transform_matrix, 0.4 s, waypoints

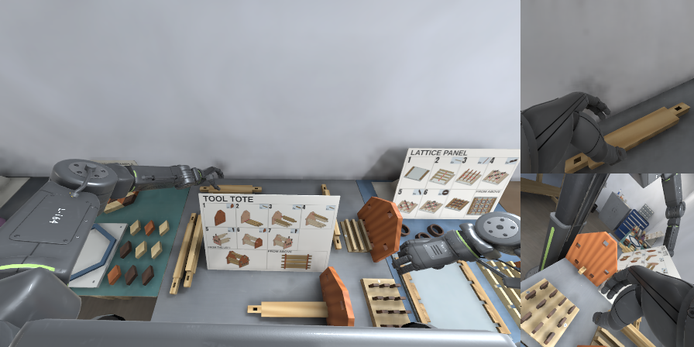R 255 -381 205, -3 -2 -100, -7 100 -2, 30, tips 12 18 105, 20 60 105, 5 60 105, -8 34 55, -18 33 50. L 618 188 75, 0 -43 -90, -100 -1 1, 57, tips 13 -5 104, 19 -74 105, 5 -74 105, -8 -33 55, -18 -33 50. Base. Camera 130 0 739, 63 1 -78, 2 -100 0
right matrix: -0.997 -0.070 -0.031 0.255 -0.069 0.997 -0.022 -0.381 0.032 -0.020 -0.999 0.205; gripper: 0.030; thumb: 0.012 0.018 0.105; index: 0.020 0.060 0.105; middle: 0.005 0.060 0.105; ring: -0.008 0.034 0.055; little: -0.018 0.033 0.050
left matrix: 0.011 -1.000 -0.003 0.618 -0.903 -0.009 -0.430 0.188 0.430 0.008 -0.903 0.075; gripper: 0.057; thumb: 0.013 -0.005 0.104; index: 0.019 -0.074 0.105; middle: 0.005 -0.074 0.105; ring: -0.008 -0.033 0.055; little: -0.018 -0.033 0.050
base: 0.000 0.000 0.000

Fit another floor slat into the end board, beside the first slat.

right matrix: -0.997 -0.070 -0.031 0.254 -0.069 0.997 -0.022 -0.381 0.032 -0.020 -0.999 0.205; thumb: 0.013 0.018 0.104; middle: 0.005 0.061 0.105
left matrix: 0.007 -1.000 0.004 0.624 -0.901 -0.008 -0.433 0.187 0.433 -0.001 -0.901 0.017; thumb: 0.013 -0.004 0.104
